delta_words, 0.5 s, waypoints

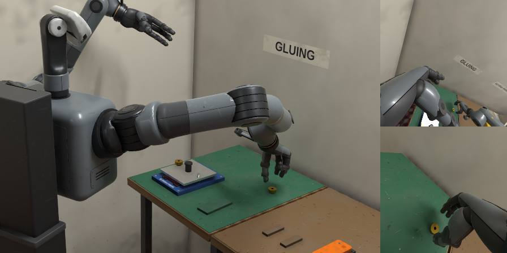R 291 800 1651, 0 100 0, 72 0 70, 50, tips 17 13 124, 27 80 124, 6 80 125, -13 41 66. L -90 390 1864, 68 39 -62, -56 -29 -78, 96, tips 17 13 122, 29 -106 123, 6 -107 125, -18 -107 121. Camera 866, 1 36 93, 100 -3 0

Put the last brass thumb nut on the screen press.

R left 1 down 12 away 1 tipaway 0t500500500i500500500r500500500 L left 1
